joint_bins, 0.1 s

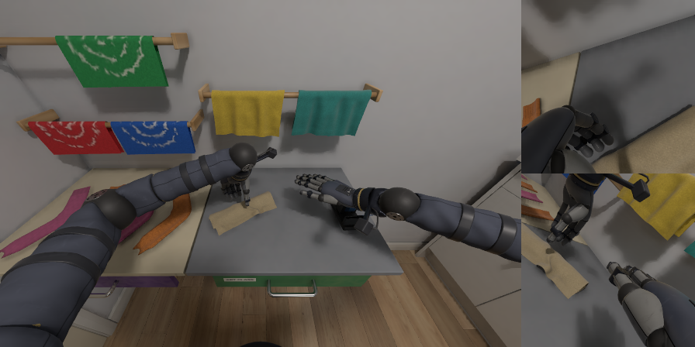R joints 78 72 -91 123 60 -25 23, 508 -182 882, 28 25 -93, 69 62 37, 30, tips 55 104 75, 26 144 97, 4 154 102, -17 145 98, -40 123 86. L joints 75 20 -74 93 52 -105 97, 562 65 862, -18 -12 -98, -81 -54 22, 52, tips 15 -13 124, 21 -80 125, 4 -80 125, -13 -80 122, -28 -81 109. Torso joints 595. Base. Head 0 39. Camera 136 0 1318, 78 0 -63, 0 -100 0

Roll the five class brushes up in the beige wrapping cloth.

128 128 128 128 128 128 128 80 128 128 128 128 128 128 128 128 128 128 128 128 128 128 128 128 127 123 135 119 126 133 127 128 127 128 128 127 128 128 126 128 128 128 128 128 128 128 128 128 128 128 128 128
